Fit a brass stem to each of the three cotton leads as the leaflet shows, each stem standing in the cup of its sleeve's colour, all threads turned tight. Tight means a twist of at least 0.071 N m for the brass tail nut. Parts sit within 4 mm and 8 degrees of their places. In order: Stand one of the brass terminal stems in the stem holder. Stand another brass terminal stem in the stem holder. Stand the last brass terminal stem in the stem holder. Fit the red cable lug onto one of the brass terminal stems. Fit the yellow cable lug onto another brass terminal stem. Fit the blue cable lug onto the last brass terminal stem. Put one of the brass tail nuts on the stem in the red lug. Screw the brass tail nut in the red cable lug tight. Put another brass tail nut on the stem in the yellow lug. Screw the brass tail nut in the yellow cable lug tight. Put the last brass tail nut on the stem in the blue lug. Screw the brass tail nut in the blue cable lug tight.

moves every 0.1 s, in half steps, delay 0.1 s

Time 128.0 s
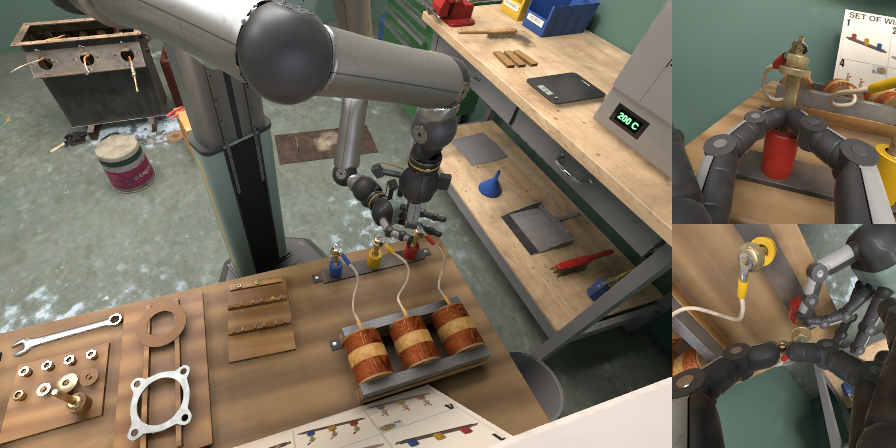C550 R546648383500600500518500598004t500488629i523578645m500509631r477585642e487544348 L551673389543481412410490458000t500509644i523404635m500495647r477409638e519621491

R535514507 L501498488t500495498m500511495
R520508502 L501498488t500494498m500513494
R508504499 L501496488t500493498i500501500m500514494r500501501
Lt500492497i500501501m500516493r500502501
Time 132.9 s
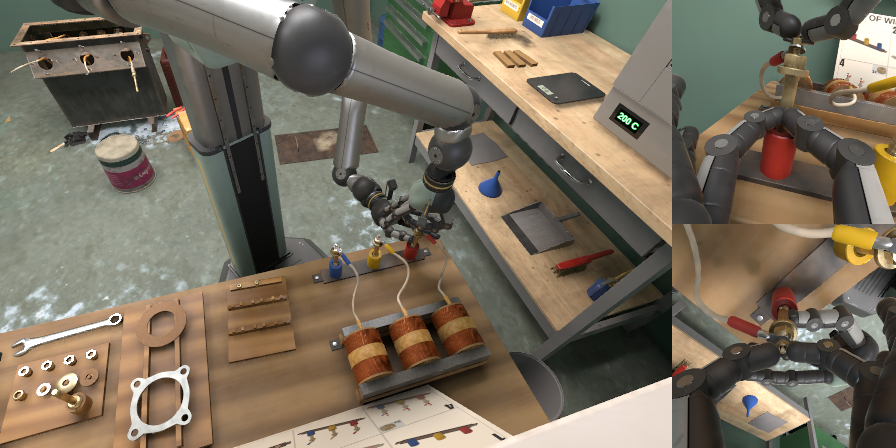C550 R553659386498600505406496534004t500488629i523578645m500509631r477586642e494549361 L551673389543481412410490458000t500507644i523417643m500494648r477418643e519621490

R498502500498536500500 Li500494496r500494496
R498502500498566502500 Li500496497r500496497
R498504500498592502500
R498504500498610502500 Li500498499r500498499
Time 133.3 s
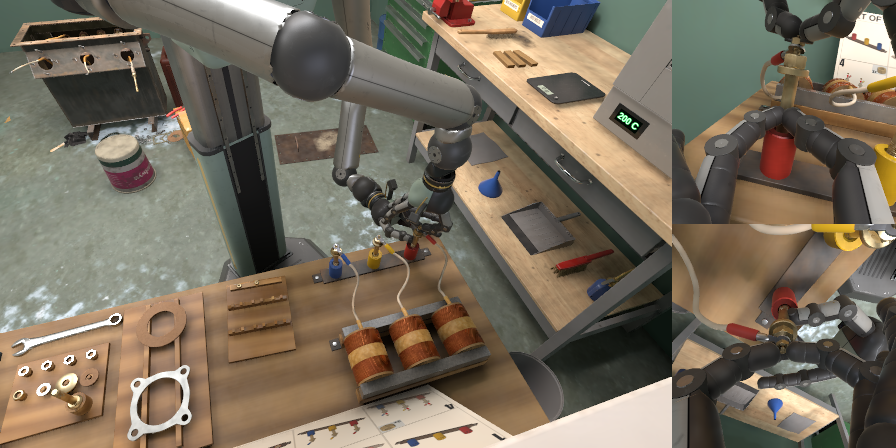C550 R553659386498600504418496557004t500488629i523578645m500509631r477586642e493551361 L551673389543481412410490458000t500507644i523409638m500494648r477409638e519621490

R498504500498618504500
R498504500498618504500
R498504500498618504500
R498504500498618504500
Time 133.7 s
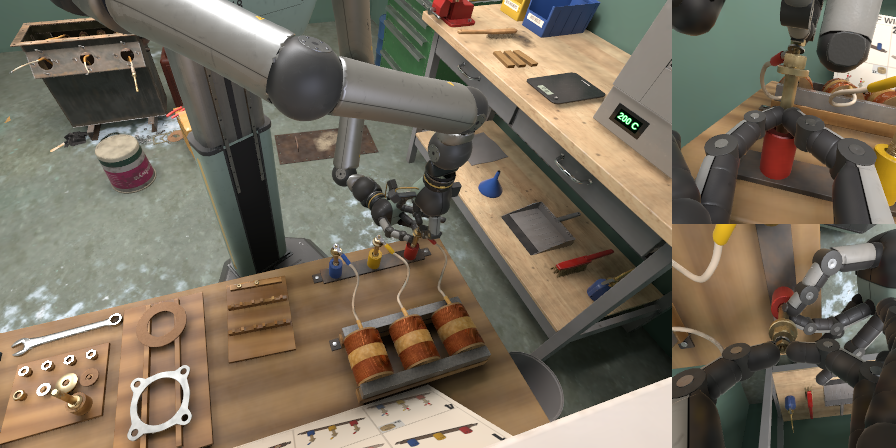C550 R553659386498600504489496599004t500488629i523578645m500509631r477586642e491558360 L551673389543481412410490458000t500507644i523407637m500494648r477407637e519621490

R498504500498620504500
R498504500498618502500
R498504498498616502500
R498504498498616504500e497516508
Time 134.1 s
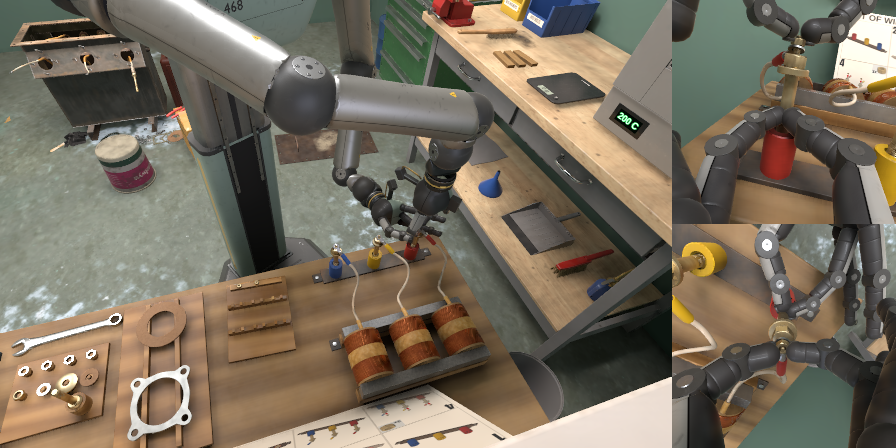C550 R554659385498600504570498571004t500488629i523578645m500509631r477587642e489564361 L551673389543481412410490458000t500507644i523407637m500494648r477407637e519621490

R498504498498618504500
R498504500498604502500
R496504500498560502500
hold
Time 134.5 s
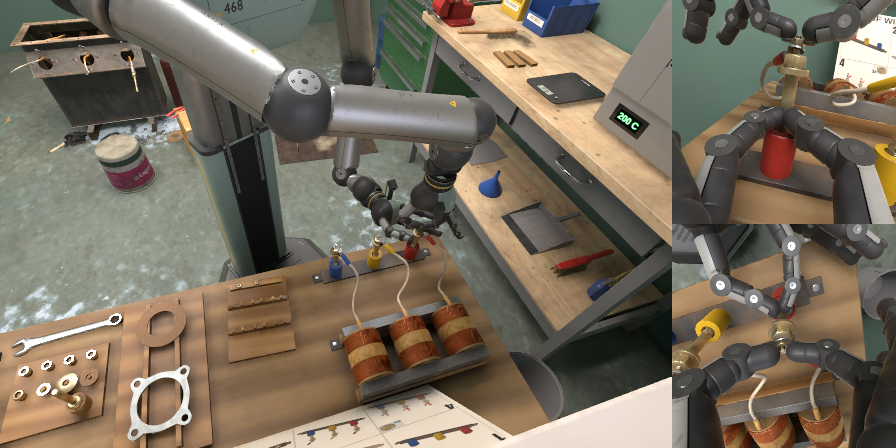C550 R554659385498600504600502496004t500488629i523578645m500509631r477587642e488568362 L551673389543481412410490458000t500507644i523407637m500494648r477407637e519621490

R496504500500504500500
hold
hold
R496500500t500506497m500490494r500501499
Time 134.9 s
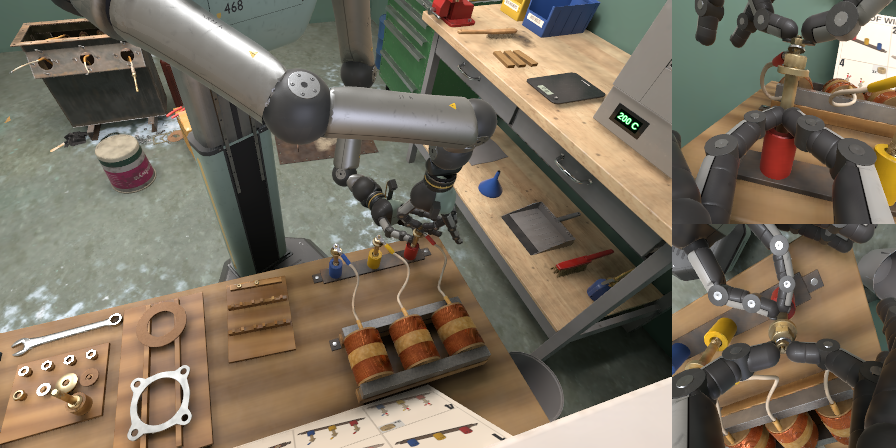C550 R554659385498600504599503487004t500488629i523578645m500509631r477587642e488569362 L551673389543481412410490458000t500507644i523407637m500494648r477407637e519621490

R496498500t500501500m500497499r500501500e504492500
R498496500t500499500m500501500e502488498
R498496500500496500500r500501499e502484498
R498496498502472498500t500498500m500502500e508476495
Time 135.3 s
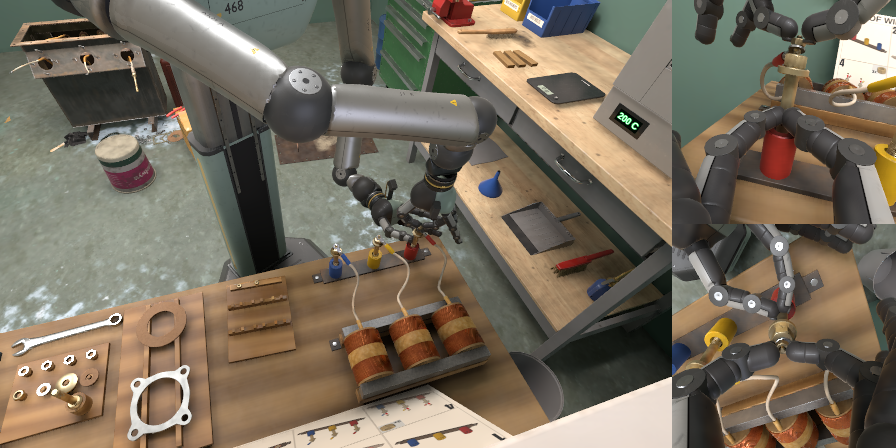C550 R554659385498600504599503487004t500487629i523578645m500509631r477586642e489567362 L551674389543481412410490458000t500507644i523407637m500494648r477407637e519621490

R496496498502442498500i500503499m500503500r500501499
R496496496502414498500t500499500i500512494r500509494
R498498498502394498500i500514493r500511493
R498498498502386496500i500514492r500512491 L501496486
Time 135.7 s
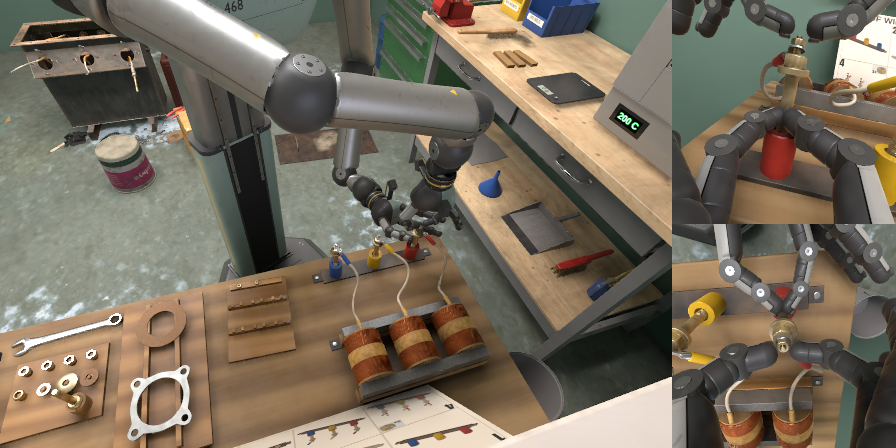C550 R554658385498600504593500537008t500486629i523584642m500512631r477590639e490563360 L551673389543481412410490458000t500507644i523407637m500494648r477407637e519621490

R496498500502384496500i500513491r500508494e512468499
R496500498504384498500i500509493
R498498498504384498500i500508494
R498498498502386496500i500505496r500504496
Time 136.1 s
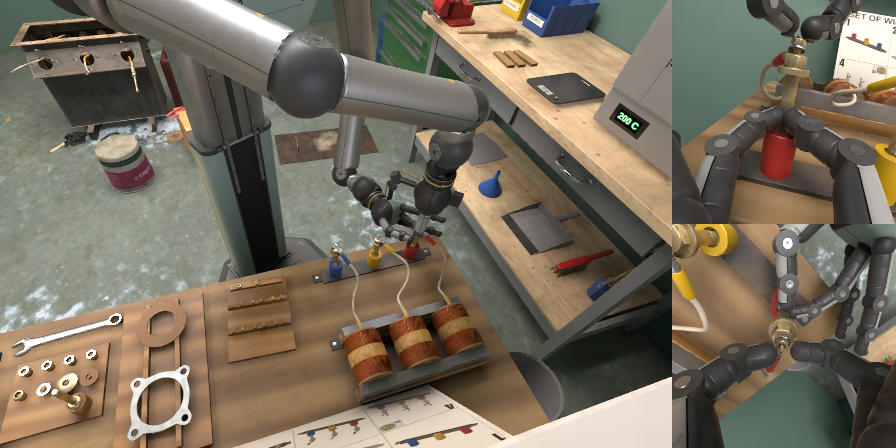C550 R553658386498600504530497595009t500486629i523598633m500512631r477599632e492557360 L551673389543481412410490458000t500507644i523407637m500494648r477407637e519621490

R496498498502388496500
R496500498502388498500i500501499
R496500498504386498500
R498498498504386496500
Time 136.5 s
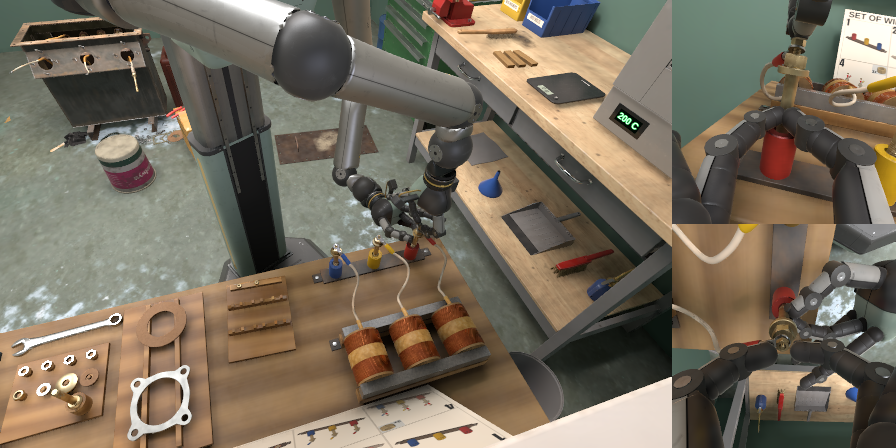C550 R553659386498600504447496585009t500486629i523602630m500512631r477602629e493551361 L551673389543481412410490458000t500507644i523407637m500494648r477407637e519621490

R498500496502390496500e507480507
R496500496502428498500
R496500498
R498500500500496500500
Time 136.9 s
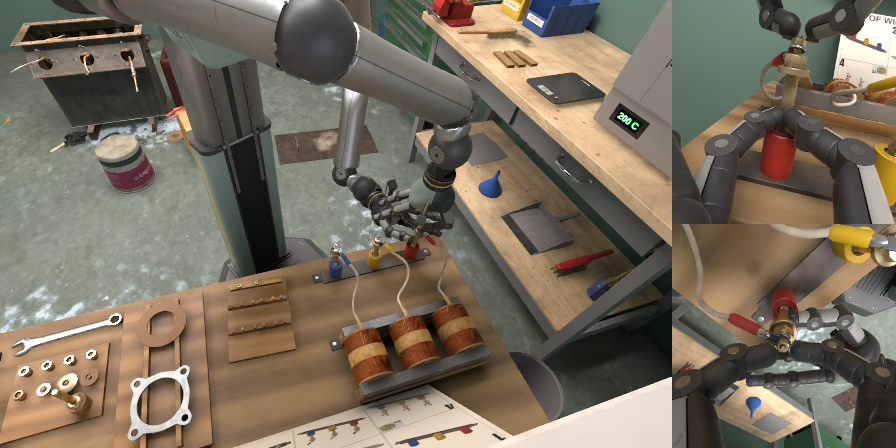C550 R553659385498600504406496535009t500486629i523602629m500512631r477602629e494546362 L551673389543481412410490458000t500507644i523407637m500494648r477407637e519621490

hold
Rt500501500m500499500
R498500498500500498500t500505500m500495500e498512496
R498502498e494514495
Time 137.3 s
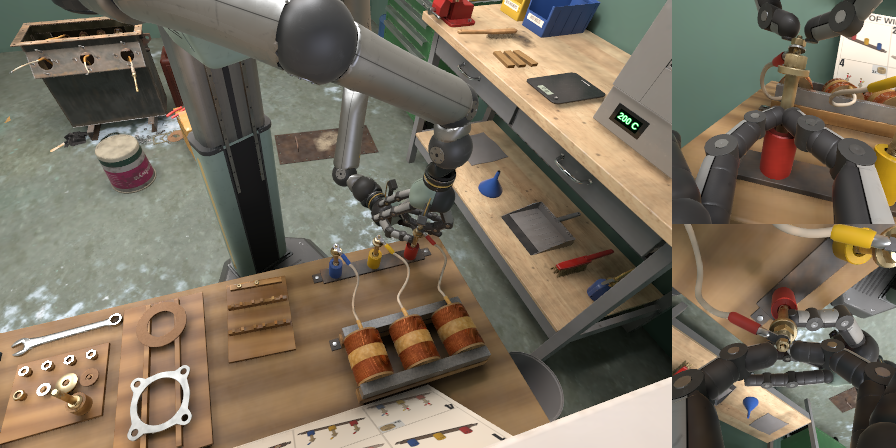C550 R553659386498600504406496535008t500486629i523602629m500512631r477602629e495546362 L551674389543481412410490458000t500507644i523407637m500494648r477407637e519621490

Rt500505500m500495500e498512498
R496502498500502500500t500501498m500497498
R496502498500524500500t500507494i500497502m500487492r500497503
R496502498500552502500t500512490i500494505m500480485r500494505
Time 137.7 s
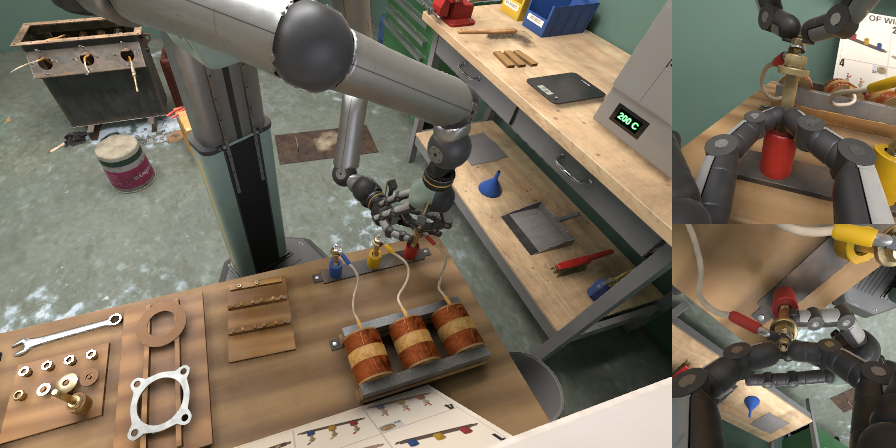C550 R553659386498600504407497537005t500488630i523602629m500510631r477602629e494548361 L551674389543481412410490458000t500507644i523407637m500494648r477407637e519622490

R498502498500582502500t500515489i500494505m500477483
R498502500498604502500i500494505r500494505
R498502500498612504500t500516489i500494505m500476483r500494505
R498502500498612504500i500493505r500493505
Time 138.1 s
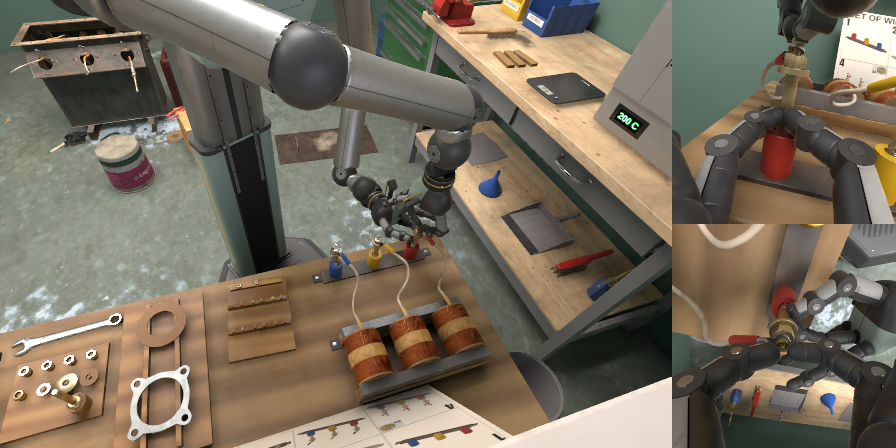C550 R553659386499600504449496586005t500488629i523596635m500510631r477596634e492553360 L551674388543481412410490458000t500507644i523407637m500494648r477407637e519622490

R498502500498612504500i500493505r500493505
R498502500498614502500r500493504e492524503
R498502500498618502500i500495503r500493504
R496502500500618502500r500493504
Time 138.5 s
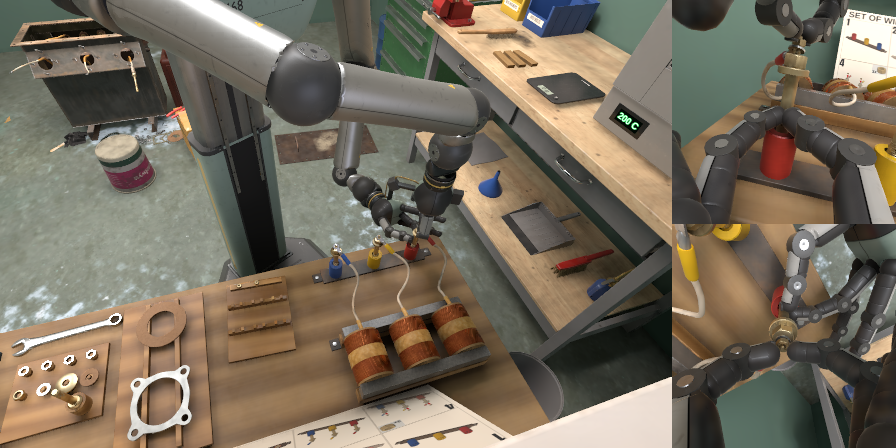C550 R554659385498600504532497595005t500488629i523589640m500510631r477588640e491559360 L551673389543481412410490458000t500507644i523407637m500494648r477407637e519621490

R496502502500618502500r500493504
R498502502498618504500i500497502r500494503
R498502502498614504500
R498502500498614502500
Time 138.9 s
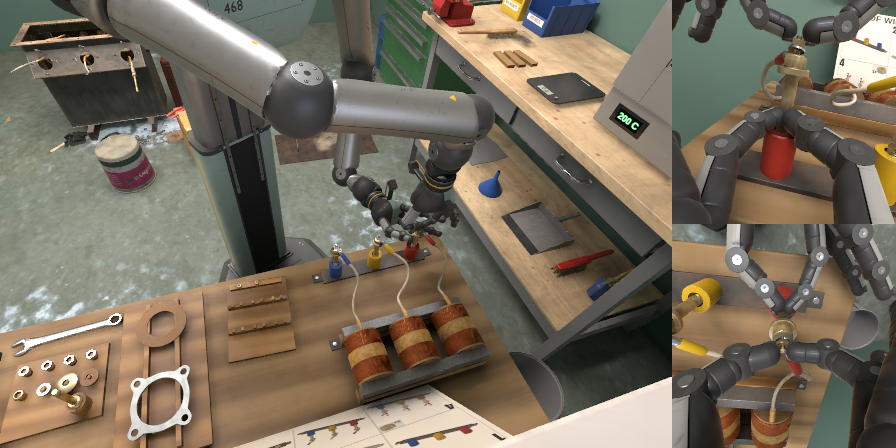C550 R554659385498600504594501535004t500488629i523585642m500509631r477581644e489565361 L551674389543481412410490458000t500507644i523407637m500494648r477407637e519621490

R498502500500582502500i500499500r500498501
R496502500500536500500i500501499
R498502502500508500500
Ri500498501r500499500
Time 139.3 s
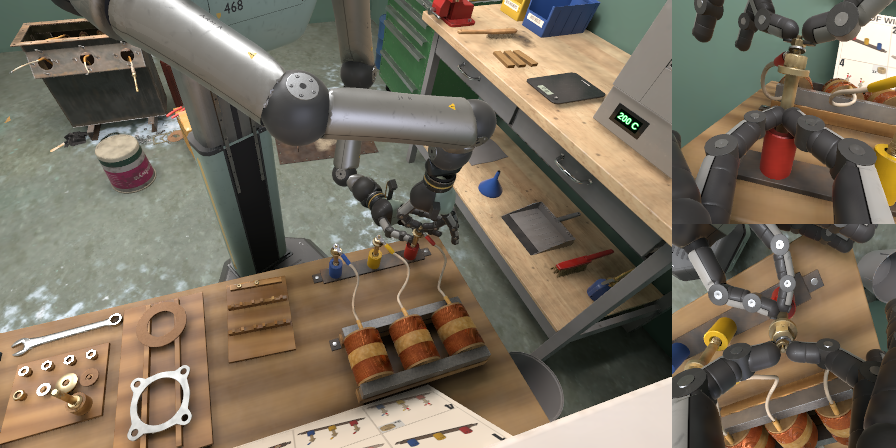C550 R553659385498600504599502487004t500488629i523584643m500509631r477578645e488569361 L551674389543481412410490458000t500507644i523407637m500494648r477407637e519621490

hold
Rt500514490m500479485
Rt500507496i500501500m500489494e502492500
R498500502t500499500i500502499m500499500
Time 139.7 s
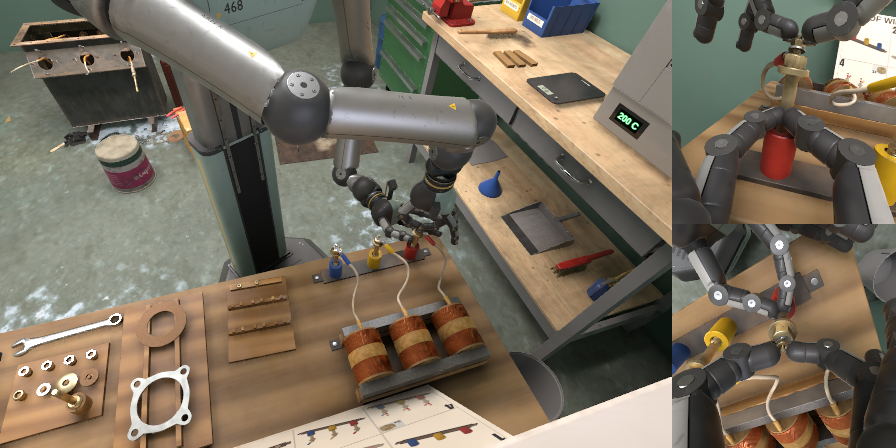C550 R554659385498600504599503487004t500488629i523582644m500509631r477578645e488569362 L551674389543481412410490458000t500507644i523407637m500494648r477407637e519621490

R498498502m500501500
R498496502t500499500e502488498
R498496500500478498500t500498500m500502500e508474495
R498496496500450498500i500506496m500503500r500508497
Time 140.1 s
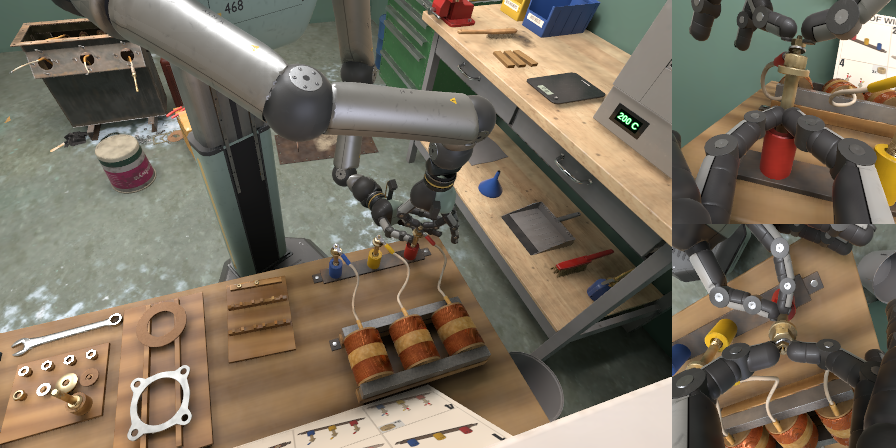C550 R554659386498600504599502489005t500487629i523584643m500510631r477578645e489567361 L551674389543481412410490458000t500507644i523407637m500494648r477407637e519621490

R498498498502420498500i500511493r500513493
R498498500504398498500i500514490r500514492e508470499
R498498498502386496500i500512492r500513491
R498498498502384496500i500509493r500512491
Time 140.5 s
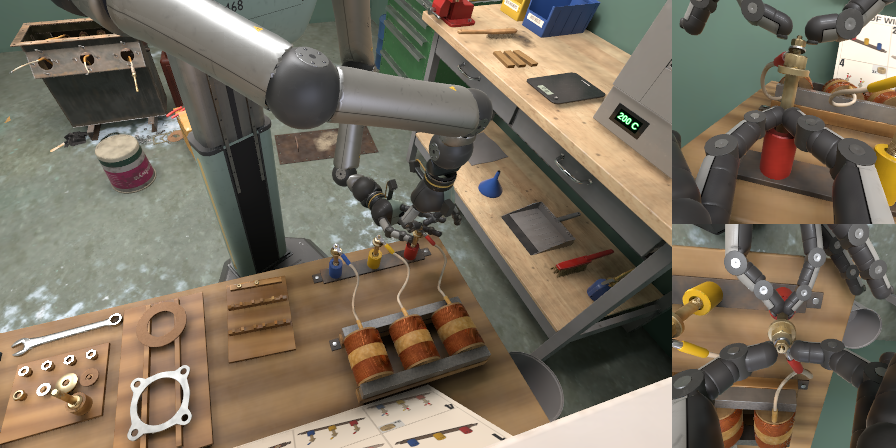C550 R554659386498600504586500551009t500486629i523595636m500513631r477590639e491561360 L551674389543481412410490458000t500507644i523407637m500494648r477407637e519621490

R496498498502384496500r500510493
R496498498502388496500i500503497r500507495
R496498498502388498500r500504497
R498498498502386498500
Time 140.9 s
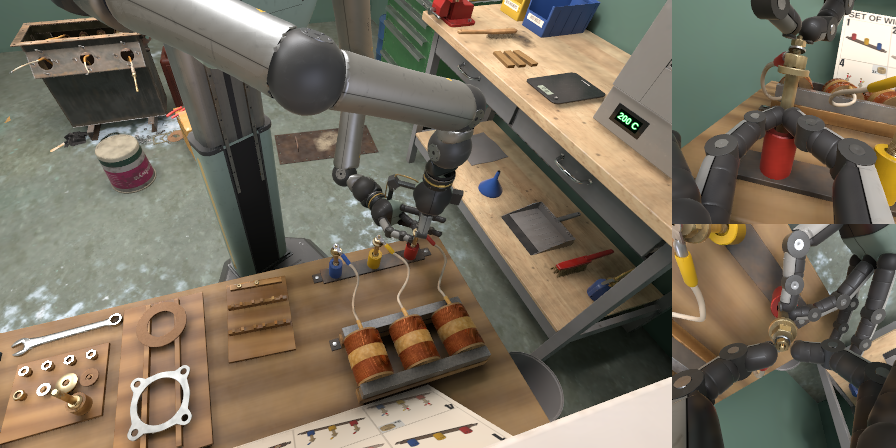C550 R553659386498600504516497599009t500486629i523601631m500513631r477602630e492555360 L551674388543481412410490458000t500507644i523407637m500494648r477407637e519621490

R498498498502386496500i500503497
R496500498504384496500
R496500498502386498500
R498500498502388498500e507482513
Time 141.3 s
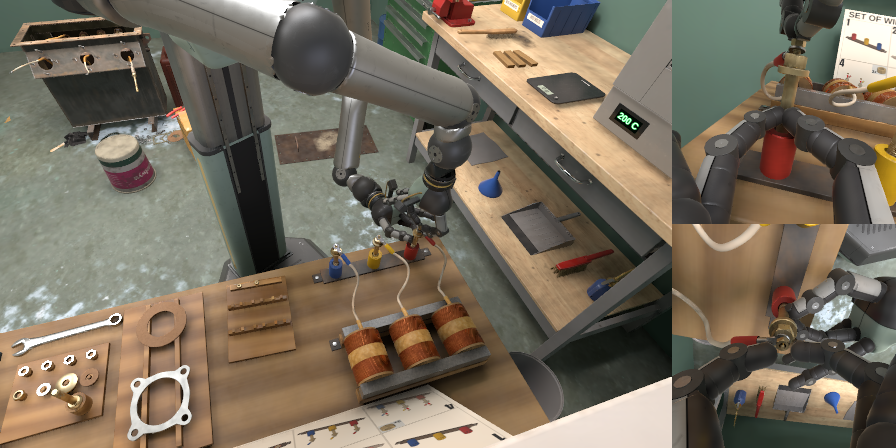C550 R553659386498600504435496576009t500486629i523600631m500513631r477602629e493549361 L551674388543481412410490458000t500507644i523407637m500494648r477407637e519621490

R498500498502412498500e502496506
R496500498502458498500
hold
hold
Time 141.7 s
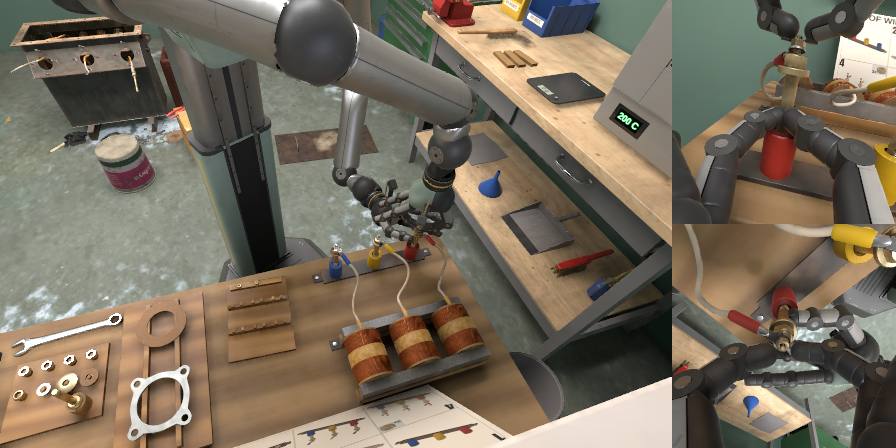C550 R553659386498600504406497534009t500486629i523600631m500513631r477602629e494546362 L551674388543481412410490458000t500507644i523407637m500494648r477407637e519621490

R498498498500500500500
hold
R498500498
Rt500504500i500502498m500496500
R496502498t500505500m500495500
R496502498m500495500e500512500
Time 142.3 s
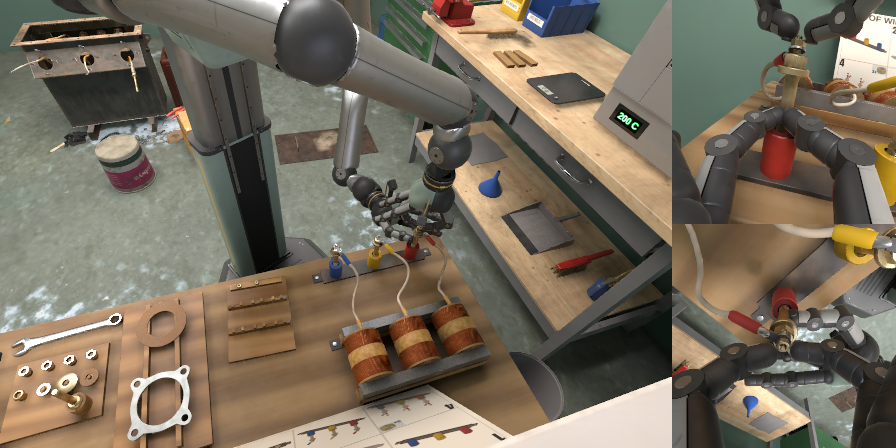C550 R553659386498600504406497534007t500487629i523600632m500511631r477602629e494546362 L551674389543481412410490458000t500507644i523407637m500494648r477407637e519621490

R496502498t500500499
R496502498500516500500t500505496i500502498m500491494r500499501
R498502498500544502500t500511492i500499501m500482488r500496504e498526500
R498502498498574502500t500516488i500496503m500477482r500493506
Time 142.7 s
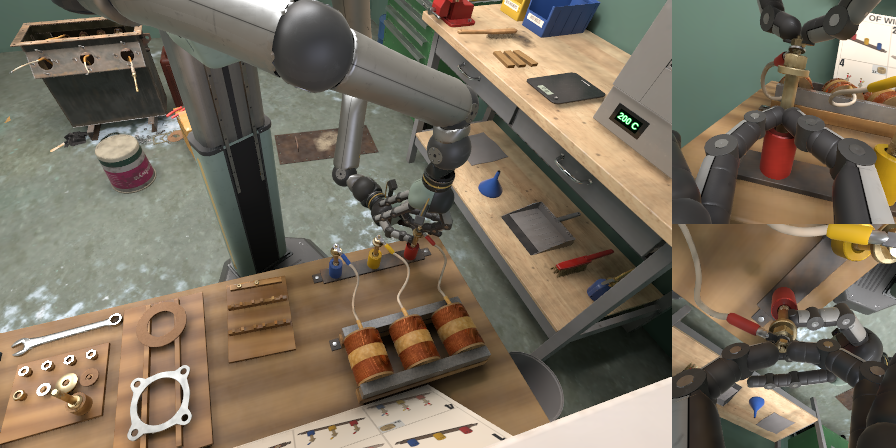C550 R553659386498600504410497543005t500487630i523599632m500510631r477602630e494548361 L551674389543481412410490458000t500507644i523407637m500494648r477407637e519621490

R498502500498598502500t500516489i500494505r500492506
R498502500498610504500i500493505r500493505
R498502500498616504500i500493505m500476482r500494505e494526504
R498502500498614502500r500493504
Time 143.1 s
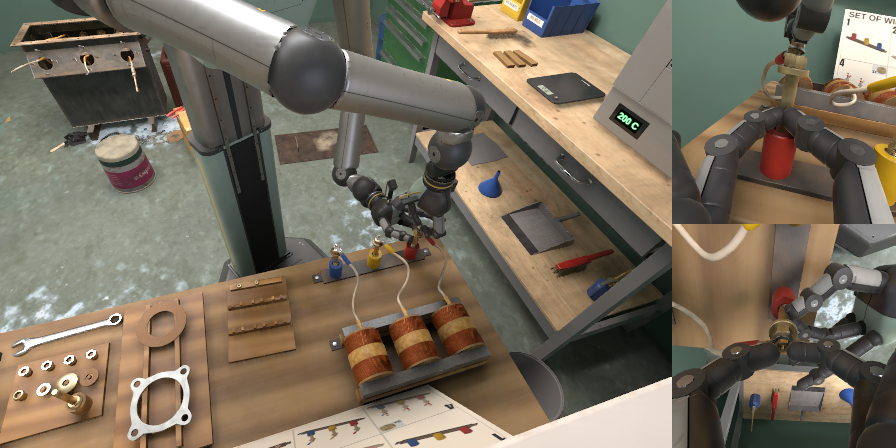C550 R553659386498600504463495593005t500488629i523593637m500510631r477593637e492555360 L551674388543481412410490458000t500507644i523407637m500494648r477407637e519621490

R498502500498614502500i500495503r500493504
R498502500498616504500r500493504
R498502500498618504500i500497502r500493504
R498502500498618504500i500496502r500493504
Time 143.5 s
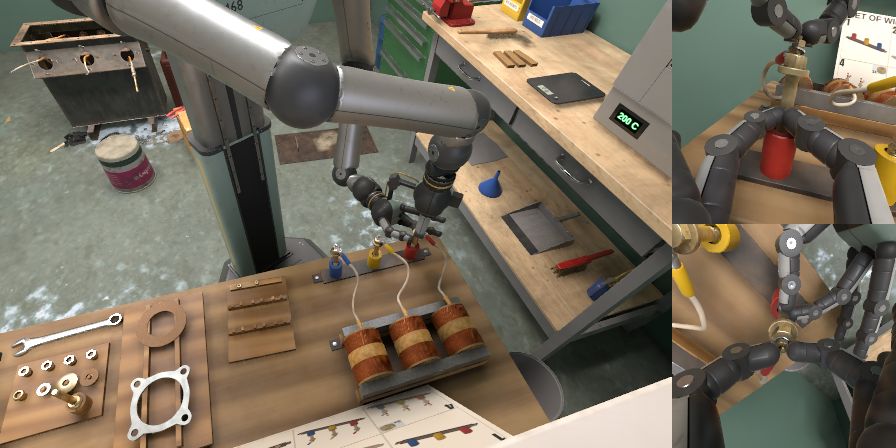C550 R553659385498600504546497589005t500488629i523587641m500510631r477586641e491560360 L551674389543481412410490458000t500507644i523407637m500494648r477407637e519621490

R498502500498618502500
R498502500498616502500
R496502500498620502500i500497501r500498501e496518504
R496502498498598502500
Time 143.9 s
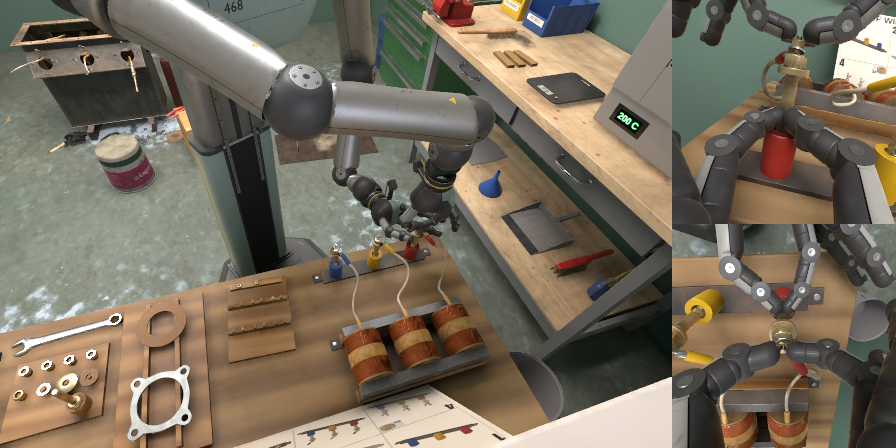C550 R554659385498600504598501521004t500488629i523583643m500509631r477580644e489566361 L551674388543481412410490458000t500507644i523407637m500494648r477407637e519621490

R496502498500550502500i500497501m500477483
Ri500496502r500499500
hold
hold
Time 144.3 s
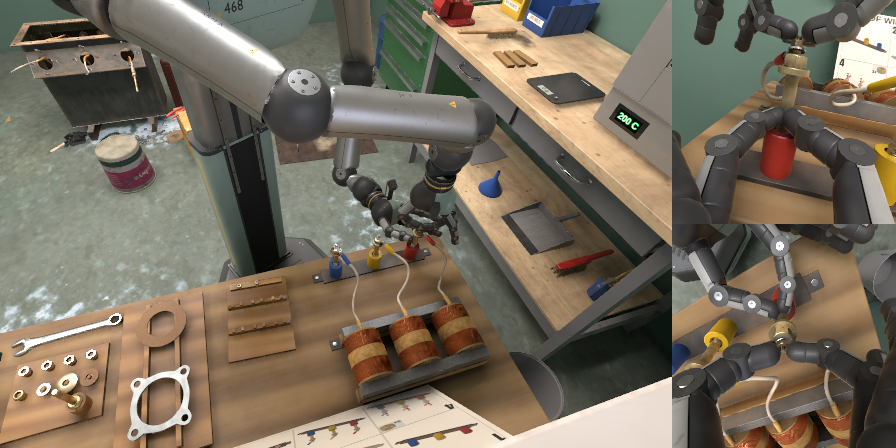C550 R554659385498600505599503487004t500488629i523579644m500509631r477579645e489568361 L551674389543481412410490458000t500507644i523407637m500494648r477407637e519621490

R498500500t500509494i500499500m500486491
Rt500501500i500502499m500498500
R498498498t500499500m500501500e504490500
R496498498500496500500e506484498
R498498498500472498500t500498500m500502500e510474497
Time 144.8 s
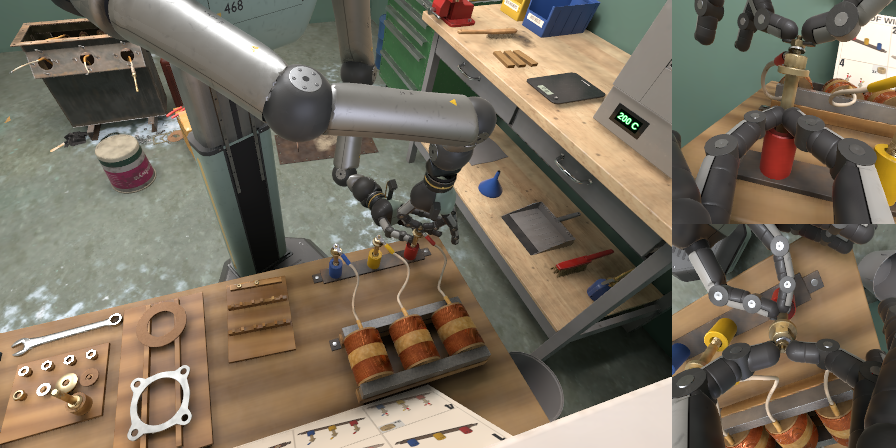C550 R554659385498600504599503488004t500488629i523579645m500510631r477578645e489567361 L551674388543481412410490458000t500507644i523407637m500494648r477407637e519621490

R498496498502442498500t500498500
R496496498502412498500i500507496m500503500r500507497
R496498500502392496500i500514492m500502500r500513493
R498498500502386496500i500514492r500514492e510470501
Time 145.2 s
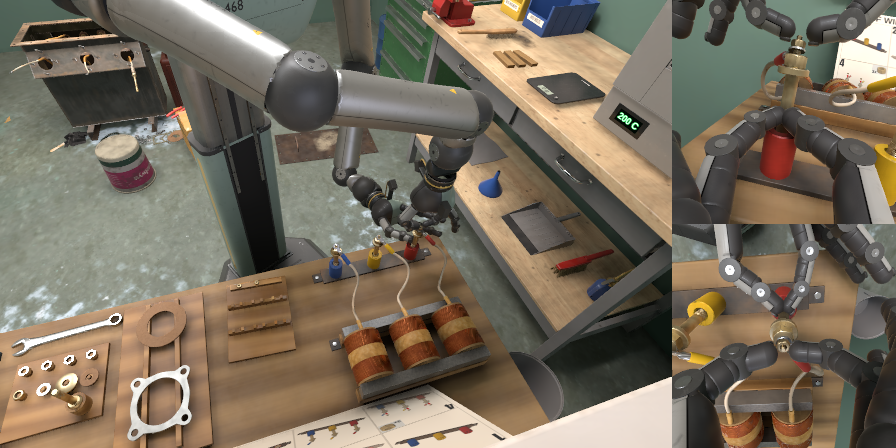C550 R553659385498600504593501537008t500486629i523582643m500512631r477581644e490562360 L551674388543481412410490458000t500507644i523407637m500494648r477407637e519621490

R498498498504384496500i500513491r500513491
R498498498504386496500i500511492r500513491
R496498498502388498500i500508493r500510492
R496498500502386498500i500506495
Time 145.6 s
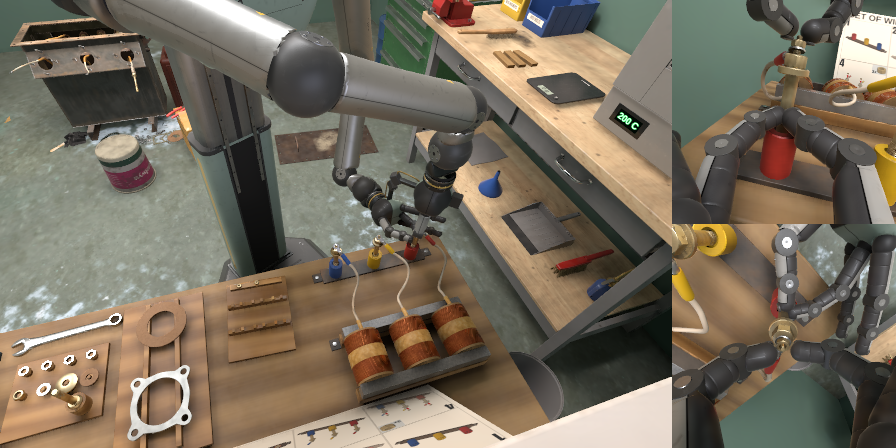C550 R553659386498600504531496595009t500486629i523599633m500513631r477598633e492556360 L551674388543481412410490458000t500507644i523407637m500494648r477407637e519621490

R498498498502384496500r500503497
R498498496502384496500
R496498498504386496500i500504496r500501499
R496500498504388496500
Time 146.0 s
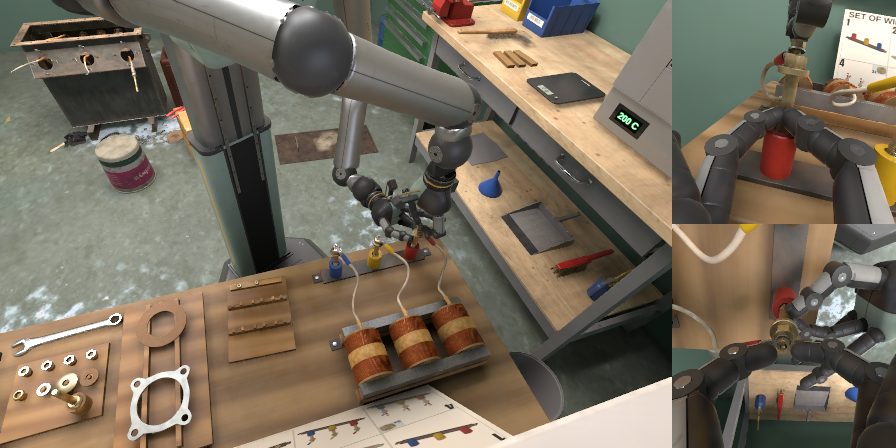C550 R553659386498600504447496584009t500486629i523600632m500513631r477602629e493549361 L551674388543481412410490458000t500507644i523407637m500494648r477407637e519621490

R498502496502392496500e507488507
R498500498502426498500
R496500498500470500500
hold
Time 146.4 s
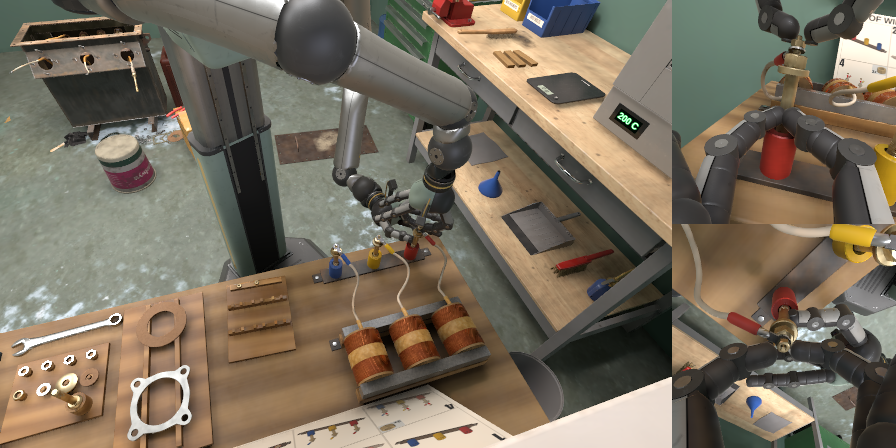C550 R553659386498600504406497535009t500486629i523600631m500513631r477602629e494546362 L551674388543481412410490458000t500507644i523407637m500494648r477407637e519621490

hold
R498500500t500501500i500503498m500498500e498512500
R498502500502502500500t500505500m500495500e494516497
Rm500494500
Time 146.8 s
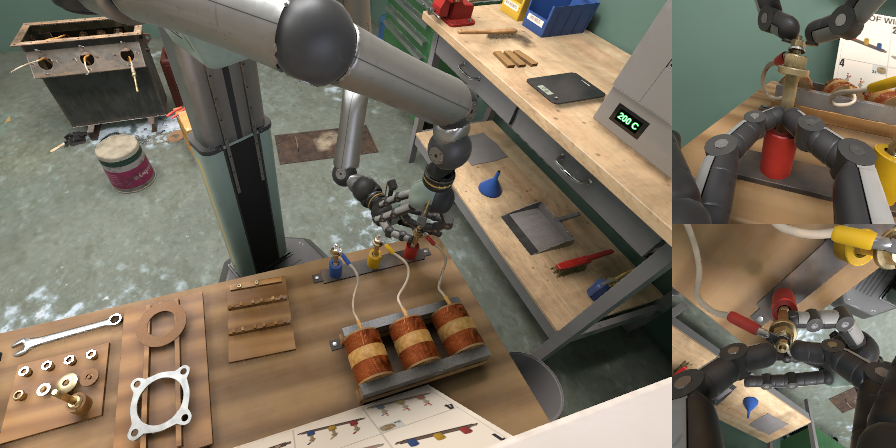C550 R553659386498600504406497535009t500486629i523601631m500512631r477602629e494546362 L551674389543481412410490458000t500507644i523407637m500494648r477407637e519621490

R498498498500506500500t500502500m500494500
R498500498500528500500t500502497m500494496r500500501e496518496
R498502500500558500500t500503497i500497502r500498502
R498502500498588502500i500495504r500496503
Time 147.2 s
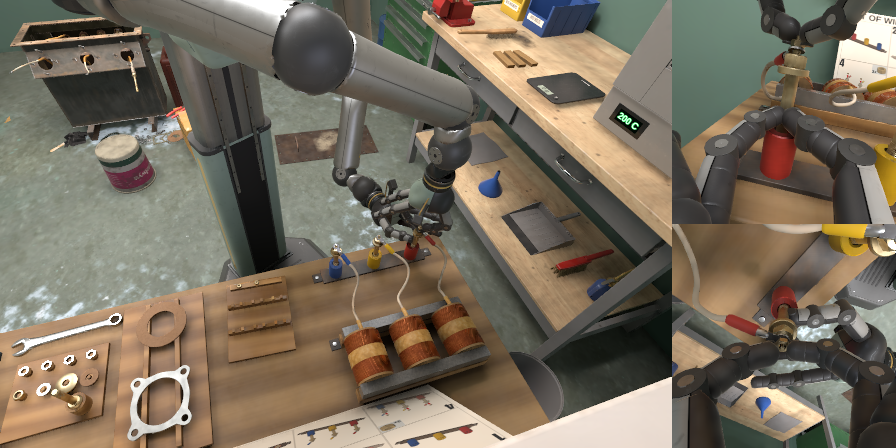C550 R553659386498600505413496549005t500487630i523602629m500510632r477603629e494549361 L551674389543481412410490458000t500507644i523407637m500494648r477407637e519621490

R498500500498606504500i500495504r500495504
R498500500498614504500t500504497m500494496r500495504e496526502
R498500500498612504500t500505497i500496503m500493496
R498500500498614504500i500496503r500496503
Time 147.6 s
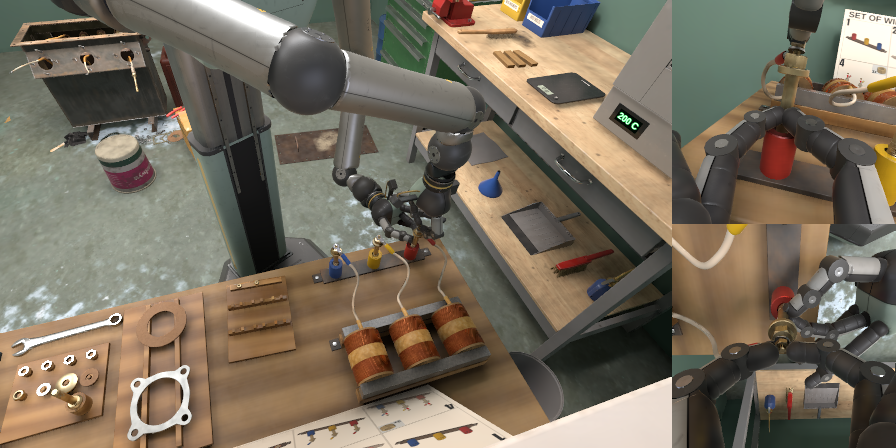C550 R553659386498600504473495596005t500487629i523598633m500509631r477597633e492555360 L551674388543481412410490458000t500507644i523407637m500494648r477407637e519622490

R498500500498616504500t500506496i500496503m500492495r500496503
R498500500498616504500t500507496i500496503m500491495r500496503
R496500500498616502500
R496500500498618502500t500508495i500497502m500490494r500497502
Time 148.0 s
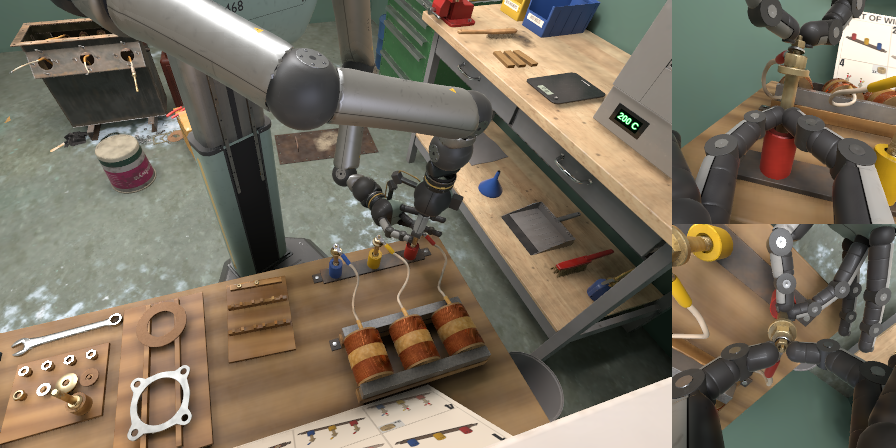C550 R554659385498600504557498582005t500487629i523593636m500509631r477593637e491561360 L551674389543481412410490458000t500507644i523407637m500494648r477407637e519622490

R498500500498616504500e497518510
R498500500498616504500i500497502m500488493r500497502
R496500502498612502500t500509494m500487492
R496500502500572502500
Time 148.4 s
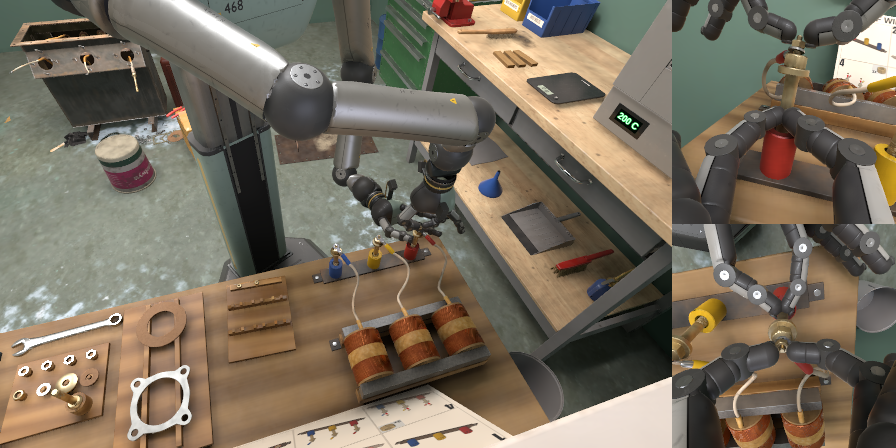C550 R554659385498600504600502509005t500487629i523590638m500510631r477590638e489566361 L551674389543481412410490458000t500507644i523407637m500494648r477407637e519621490

R496500502500528500500t500510494i500497502m500485491r500497502
hold
Rt500511493i500497502m500484490r500497502
Rt500509495m500486492r500498501
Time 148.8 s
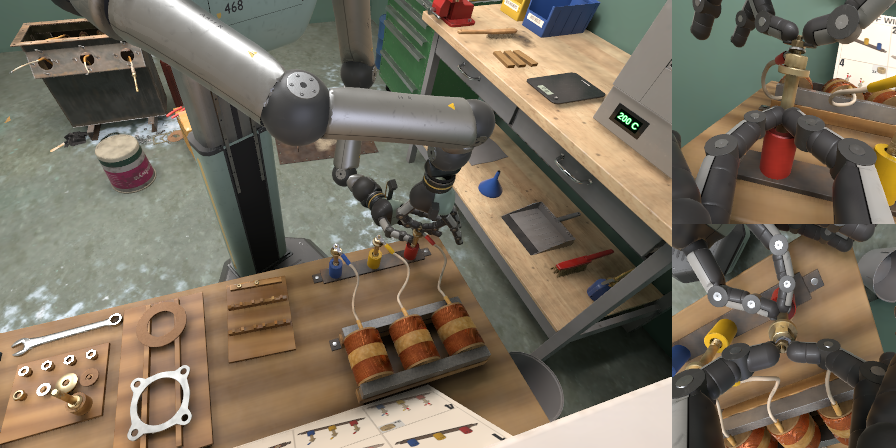C550 R553659385498600504599502486005t500487629i523588640m500510631r477588640e488568361 L551674389543481412410490458000t500507644i523407637m500494648r477407637e519621490

R498498502t500503498i500500499m500494497r500500499
Rt500499500i500502499m500500501r500502499e506488502
R498496502m500501500r500502499
R498496500500494500500t500498500
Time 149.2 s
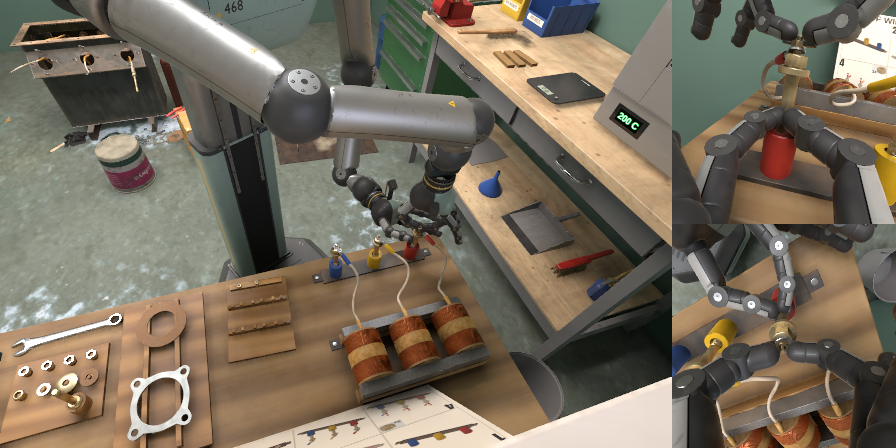C550 R553659385498600504599502486005t500487629i523588640m500510631r477588640e488567361 L551674389543481412410490458000t500507644i523407637m500494648r477407637e519621490

R498496498502472500500t500498500m500502499e510474499
R498496498502444498500i500502499m500502500r500503498
R498496496502416496500i500508495m500502500r500508494
R498498498502396496500i500510492r500511492
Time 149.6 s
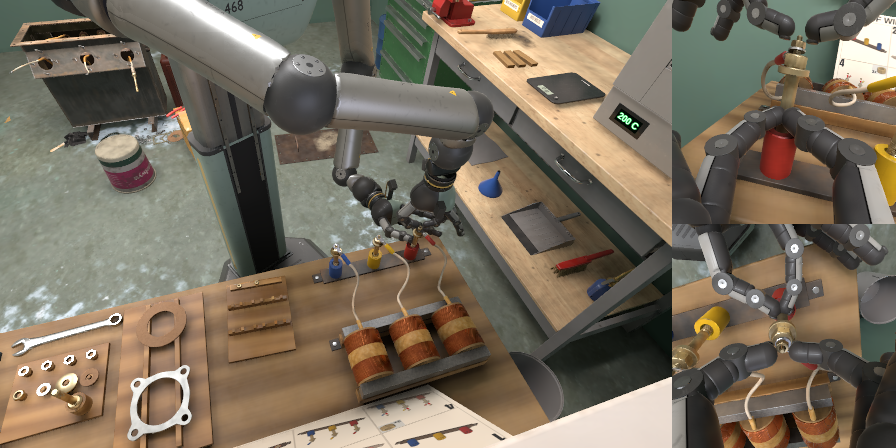C550 R554659386498600505599501516008t500486629i523590639m500511631r477589639e490563360 L551674389543481412410490458000t500507644i523407637m500494648r477407637e519622490

R498498498502386496500i500509493r500510492e512468503
R496498500502384496500i500507494r500507495
R496498498502386496500i500505496r500505496
R496500498502388498500
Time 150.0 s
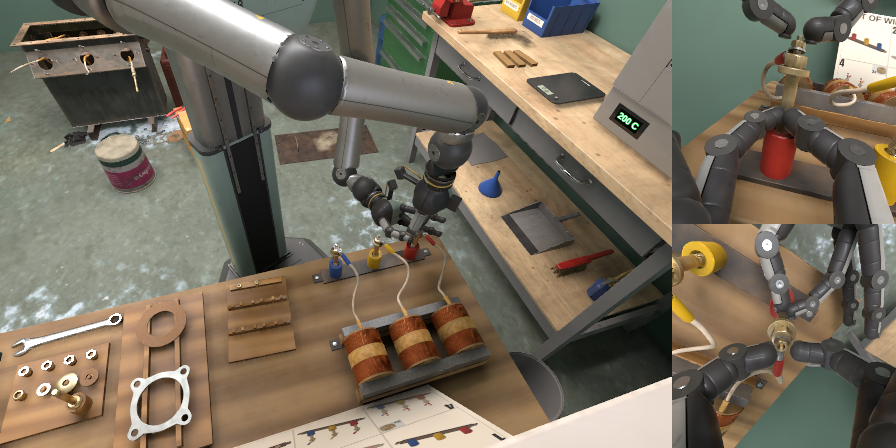C550 R553659386498600504552497585009t500485629i523600631m500512631r477601631e491557360 L551674389543481412410490458000t500507644i523407637m500494648r477407637e519621490

R498498498502388498500
R498498498504384496500r500501499
R498498498504384496500r500503497
R496498498502386496500r500503497
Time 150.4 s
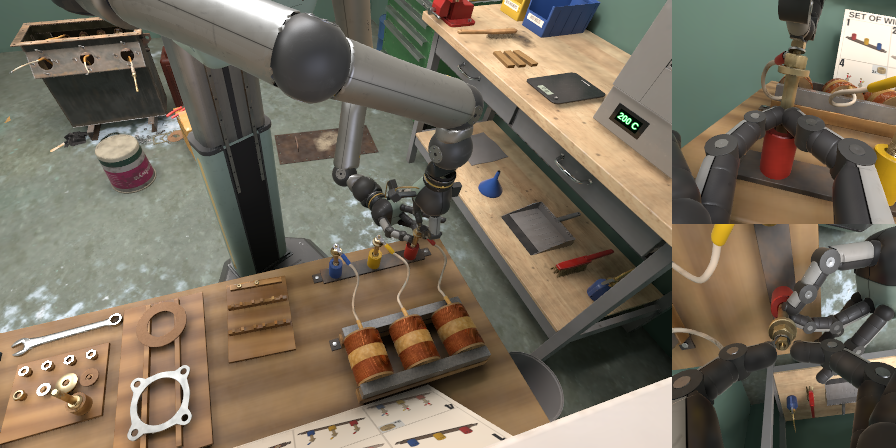C550 R553659386498600505469495595009t500485629i523602629m500512631r477600631e493551360 L551674389543481412410490458000t500507644i523407637m500494648r477407637e519621490

R496500498502384496500
R496502496502388496500e504488506
R498500496502422496500
R498500498502466498500
